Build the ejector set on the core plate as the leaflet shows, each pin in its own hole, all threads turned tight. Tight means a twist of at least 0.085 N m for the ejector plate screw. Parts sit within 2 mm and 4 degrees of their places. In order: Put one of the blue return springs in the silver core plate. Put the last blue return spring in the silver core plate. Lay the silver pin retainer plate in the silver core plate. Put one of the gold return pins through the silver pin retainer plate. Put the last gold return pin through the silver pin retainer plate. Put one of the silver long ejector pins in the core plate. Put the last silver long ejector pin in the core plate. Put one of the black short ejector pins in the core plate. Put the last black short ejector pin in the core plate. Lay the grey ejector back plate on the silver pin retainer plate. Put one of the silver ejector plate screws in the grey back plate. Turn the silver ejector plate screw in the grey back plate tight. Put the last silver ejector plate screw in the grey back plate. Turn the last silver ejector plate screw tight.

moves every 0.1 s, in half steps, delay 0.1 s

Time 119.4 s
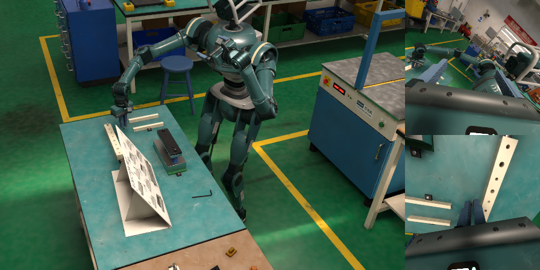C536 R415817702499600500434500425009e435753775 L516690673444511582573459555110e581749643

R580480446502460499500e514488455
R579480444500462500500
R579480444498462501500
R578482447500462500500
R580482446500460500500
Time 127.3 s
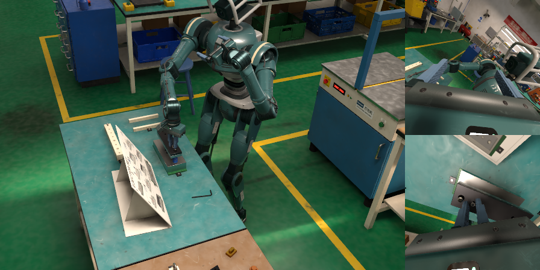C536 R478813658500600500410500543017e471753732 L516690673444511582573459555110e581749643

R500502500501392502500
R500500500501392502500
R500498500500392500500e495488498
R500500500500394500500
R498500501500392500500
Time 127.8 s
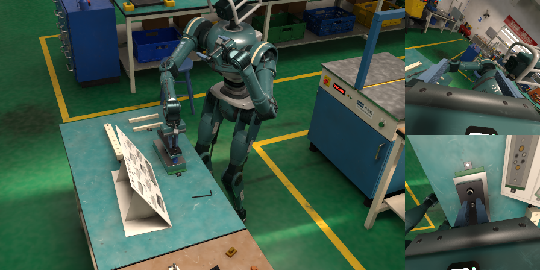C536 R478813658500600500414500450017e471751732 L516690673444511582573459555110e581749643

R501500502500392500500
R500500500500392500500
R500500500500392500500
R500500500498392501500e495490498
R500500500498392501500
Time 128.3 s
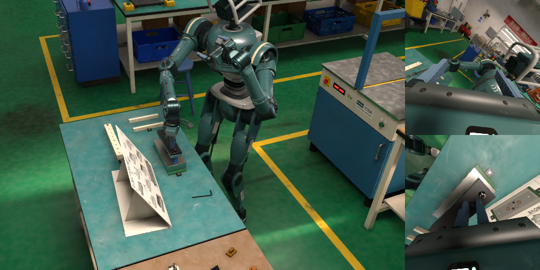C536 R478813658500600501493501400017e471750732 L516690673444511582573459555110e581749643

R500500500501392502500
R500500500501394502500
R500500500500394500500
R500500500500392500500
R500500500500392500500
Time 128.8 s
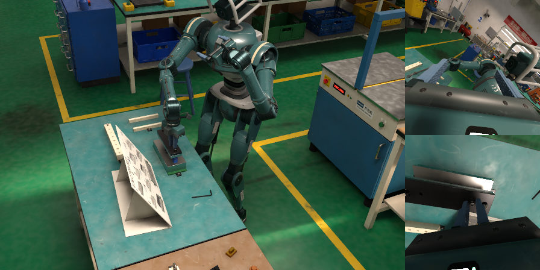C536 R478813658500600500578500438017e470749731 L516690673444511582573459555110e581749643

R500500500500400500483e496492500
R500500500500434500500
R500500500500472500500
R500500500
hold
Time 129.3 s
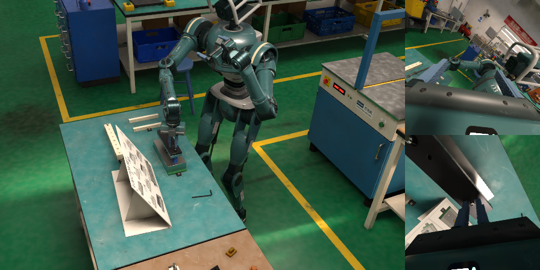C536 R478813658500600500600500493017e469747731 L516690673444511582573459555110e581749643

hold
hold
hold
hold
R502500499500546500500
R502500499500592500500
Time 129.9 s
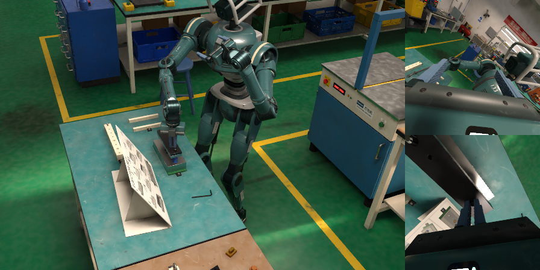C536 R478813658500600500600500492009e470748731 L516690673444511582573459555110e581749643

R502500499500612500500
R502500499500614500500
R502500499500614500500e501500502
R502500499500614500500
R502500499499614498500
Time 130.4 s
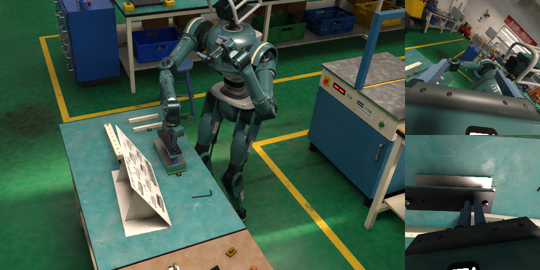C536 R478813658500600500553501415009e470749731 L516690673444511582573459555110e581749643

R502500499499614498500
R502500499500614500500
R502500499500614500500e502500499
R502500499499614498500
R502500499499614498500
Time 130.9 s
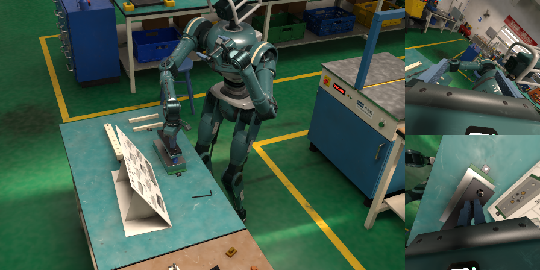C536 R478814658500600500455500411009e471750732 L516690673444511582573459555110e581749643

R502500499500614500500
R502500499500614500500
R502500499499614498500
R502500499499614498500e501502502
R502500499499612498500
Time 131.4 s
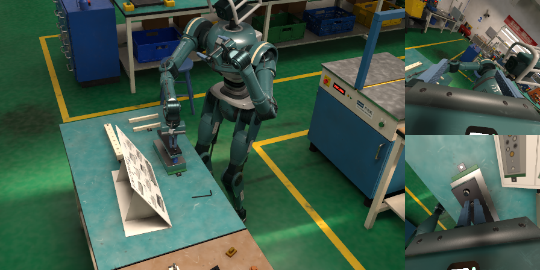C536 R478814658500600500400500494009e471752732 L516690673444511582573459555110e581749643

R502500499499614498500
R502500499499614498500
R502500499499614498500
R502500499499614498500e500504500
R502500499499614498500
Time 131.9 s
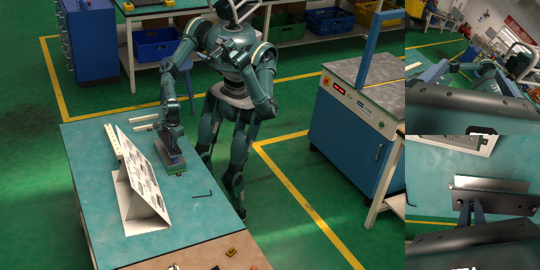C536 R478814658500600500443500582009e472754732 L516690673444511582573459555110e581749643

R501500497499614498500
R501500497500614500500
R501500497500614500500
R501500497499614498500
R501500497497614499500e499508503
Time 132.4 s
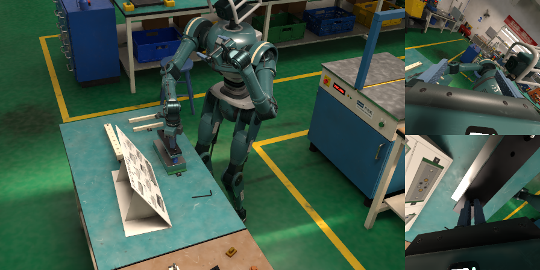C536 R478814658500600501541500591009e473756732 L516690673444511582573459555110e581749643

R501500497498606501500
R501500497500568500500
R501500497499530498510
R501500497497508499509
R498500501498496501500
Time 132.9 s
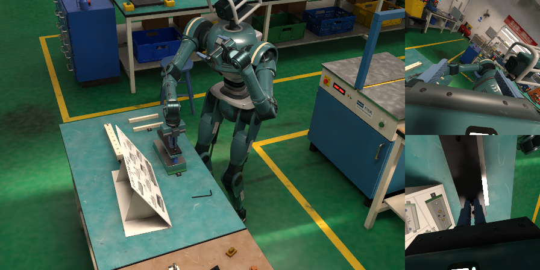C536 R478814658500600500592500540013e474757732 L516690673444511582573459555110e581749643

R498500501501456502500
R498500501501412502500
R500500500500390500500
R498500501500386500500
R500500500500386500500e493486499
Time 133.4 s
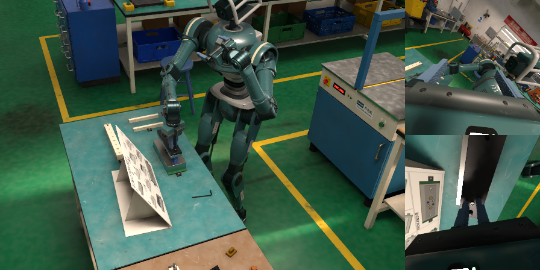C536 R478814658500600500561500580018e473757733 L516690673444511582573459555110e581749643

R500500500501386502500
R500500500501386502500
R500500500500386500500
R500500500500384500500
R498500501500386500500
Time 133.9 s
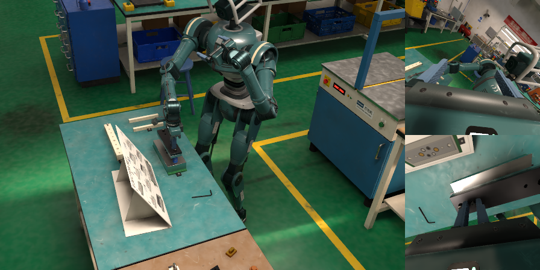C536 R478814658500600500462500593018e472754732 L516690673444511582573459555110e581749643

R500500500500386500500e494488500
R500500500501386502500
R500500500501386502500
R503500501500386500500
R500500500500386500500
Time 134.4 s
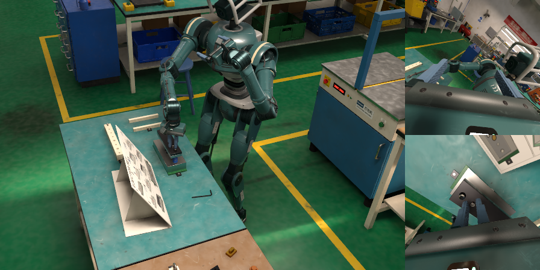C536 R478814658500600500403500525018e471752732 L516690673444511582573459555110e581749643

R498500501500384500500
R500500500500386500500e497488497
R500500500500386500500
R500500500501386502500
R502500499500386500500
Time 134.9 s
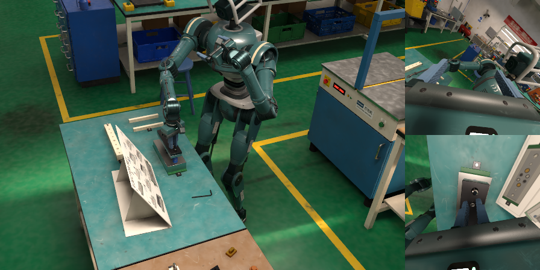C536 R478814658500600500437500422018e471750732 L516690673444511582573459555110e581749643

R502500499500386500500
R500500500498384501500
R500500500498384501500
R498500501501386502500e497490499
R498500501501386502500
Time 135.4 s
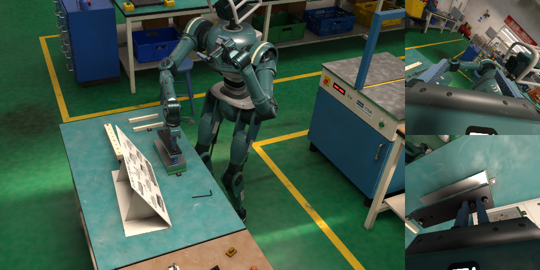C536 R478814658500600500535500406018e470750732 L516690673444511582573459555110e581749643

R500500500500386500500
R500500500500386500500
R500500500500392500482
R500500500500430500500
R500500500500472500500
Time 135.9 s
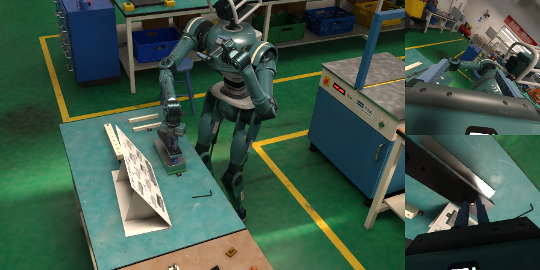C536 R478814658500600500596500472018e470748731 L516690673444511582573459555110e581749643

R502500499500494500500
hold
hold
hold
hold
